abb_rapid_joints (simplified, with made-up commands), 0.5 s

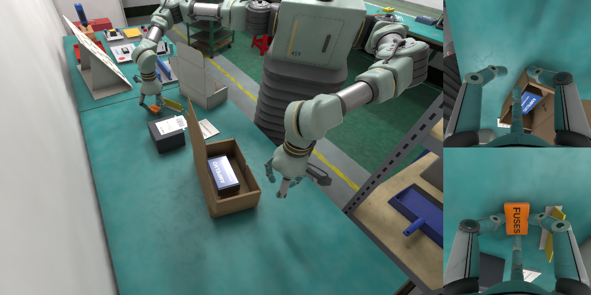R joints 85 94 -106 100 -117 82 26, 307 -588 27, 0 0 -100, -72 69 0, 40, tips 0 -30 146, 24 15 146, -22 13 145. L joints 100 0 -116 52 -93 91 22, 613 7 130, 0 0 -100, 100 4 0, 40, tips 0 28 147, 24 -14 147, -24 -14 146. Torso joints 330. Base. Camera 1010 -50 655, -66 -20 -72, -32 95 3
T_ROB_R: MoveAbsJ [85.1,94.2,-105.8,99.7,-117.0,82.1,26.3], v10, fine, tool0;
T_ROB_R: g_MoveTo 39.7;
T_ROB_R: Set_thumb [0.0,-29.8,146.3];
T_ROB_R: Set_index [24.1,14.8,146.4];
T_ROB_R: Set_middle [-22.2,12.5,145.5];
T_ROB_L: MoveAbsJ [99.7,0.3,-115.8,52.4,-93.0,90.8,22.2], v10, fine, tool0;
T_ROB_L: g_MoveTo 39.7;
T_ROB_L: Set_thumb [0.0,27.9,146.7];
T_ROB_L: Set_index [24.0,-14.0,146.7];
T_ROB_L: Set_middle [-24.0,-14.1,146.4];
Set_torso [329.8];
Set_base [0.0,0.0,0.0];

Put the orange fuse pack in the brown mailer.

T_ROB_R: MoveAbsJ [88.9,95.2,-92.1,110.5,-124.3,104.9,29.5], v200, fine, tool0;
T_ROB_R: g_MoveTo 25.2;
T_ROB_R: Set_thumb [0.0,-17.0,141.9];
T_ROB_R: Set_index [10.0,1.8,138.4];
T_ROB_R: Set_middle [-10.2,5.7,140.5];
T_ROB_L: MoveAbsJ [99.6,0.2,-115.8,52.2,-93.0,90.8,22.0], v10, fine, tool0;
T_ROB_L: Set_thumb [0.0,27.5,147.0];
T_ROB_L: Set_index [24.3,-14.2,146.8];
T_ROB_L: Set_middle [-24.3,-14.3,146.5];
Set_base [-0.1,0.0,0.0];
